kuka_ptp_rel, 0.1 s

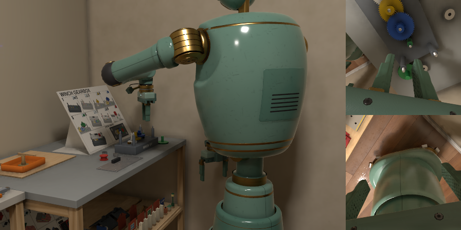R joints 4 2 -42 90 34 -107 76, 282 -39 683, 0 0 -100, 0 -100 0, 110. L joints 73 37 -76 94 108 -111 -5, 496 190 934, 0 0 -100, 100 -10 0, 28. Torso joints 363. Base. Camera -1004 871 1202, 87 -47 -15, -48 -88 0

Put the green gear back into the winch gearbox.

L: PTP_REL {A1 0.66, A2 -4.11, A3 -0.58, A4 -3.18, A5 -0.32, A6 -0.01, A7 1.25}
